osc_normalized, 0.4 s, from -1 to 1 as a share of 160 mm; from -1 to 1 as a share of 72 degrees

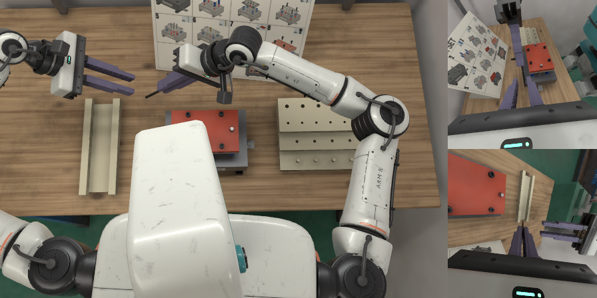R 461 133 227, -4 68 -73, -2 73 69, 5. L 454 216 246, 5 -71 -71, -100 -7 0, 24. Base. Camera 91 -22 1104, 25 1 -97, 5 -100 1

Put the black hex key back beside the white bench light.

[0.022, 0.024, -0.011, 0.017, -0.006, 0.011, 0.99, 0.000, 0.000, 0.000, 0.000, 0.000, 0.000, 0.63, 0.000, 0.000, 0.000]
